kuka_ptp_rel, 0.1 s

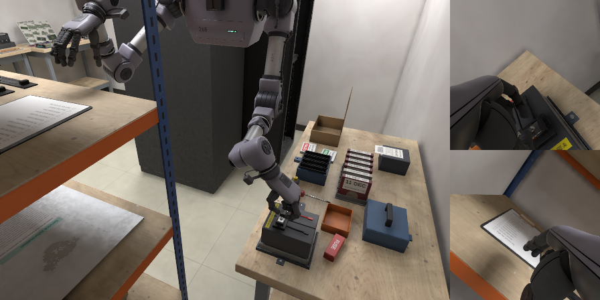R joints 38 23 123 -155 106 -170, 536 -224 543, 26 -1 -97, 97 5 26, 96, tips 15 -12 123, 26 105 124, 5 106 125, -16 106 122, -40 102 103. L joints 14 2 71 -35 -82 88, 485 392 128, 0 0 -100, -11 -99 0, 7, tips 15 -31 109, 22 -62 109, 5 -43 74, -11 -40 66, -27 -37 59. Torso joints 749. Base. Camera 1144 476 755, -79 -33 -52, -39 92 0

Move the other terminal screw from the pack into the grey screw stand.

R: PTP_REL {A1 -0.06, A2 0.02, A3 0.07, A4 0.02, A5 0.03, A6 0.04}
L: PTP_REL {A1 -0.11, A2 0.02, A3 -0.80, A4 -0.05, A5 1.04, A6 -0.24}
L: GRIP(7.1)
